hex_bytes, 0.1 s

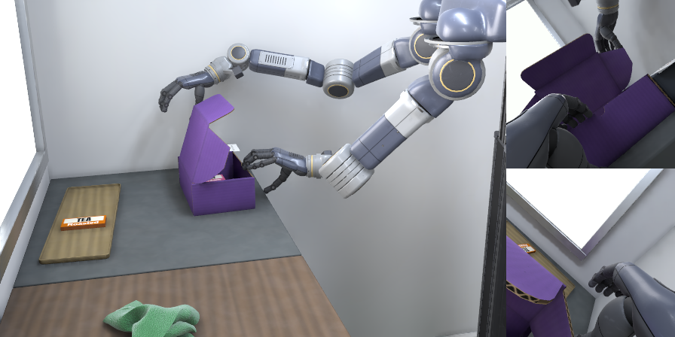R -222 406 1753, -41 90 -15, -83 -43 -36, 73, tips 14 4 125, 21 91 125, 4 91 125, -12 92 122, -28 94 108. L -4 554 1603, -79 61 7, 60 80 -6, 77, tips 15 -2 124, 21 -94 125, 4 -94 125, -13 -92 122, -27 -89 109. Base. Camera 610, -1 31 95, 100 3 0

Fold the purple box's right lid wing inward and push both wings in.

8637C680D8748778063A48008008008008008008008008008008008008008008008008008008008008005C38008008007FF80E809800800800800800800800800800800800800
